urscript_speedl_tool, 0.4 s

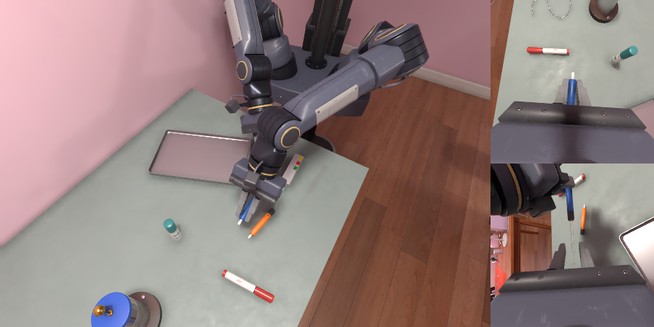R 54 531 390, 16 71 -69, -71 57 42, 26. L -6 552 247, -30 86 -41, -85 -6 52, 14. Camera 682, -1 82 58, 100 1 0

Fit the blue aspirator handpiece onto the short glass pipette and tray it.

speedl(in_tool([0.100, -0.022, -0.196, -0.07, 0.08, -0.01]), a=5) # right
rq_move(196) # right
speedl(in_tool([0.000, 0.000, -0.001, 0.00, 0.00, 0.00]), a=5) # left
rq_move(255) # left
